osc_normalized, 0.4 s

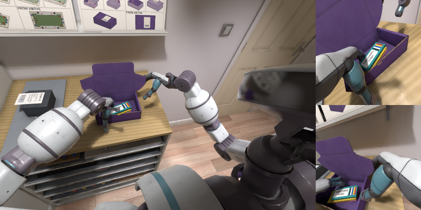R 703 43 1006, 4 70 -71, 100 -6 -1, 90, tips 21 3 153, 30 113 155, 6 113 154. L 633 251 900, -9 -2 -100, -95 29 7, 119, tips 21 27 144, 30 -143 146, 6 -143 145. Base. Camera 81 272 1630, 59 -32 -74, -33 -93 14

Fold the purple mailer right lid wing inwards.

[-0.237, 0.055, 0.002, 0.001, -0.005, -0.030, -0.50, 0.000, 0.000, 0.000, 0.000, 0.000, 0.000, 0.000, 0.000, 0.000, 0.002, -0.001, -0.006, 0.000, 0.000, 0.000, -1.00, 0.000, 0.000, 0.000, 0.000, 0.000, 0.000, 0.001, -0.002, 0.006, -0.002, 0.000, 0.001]
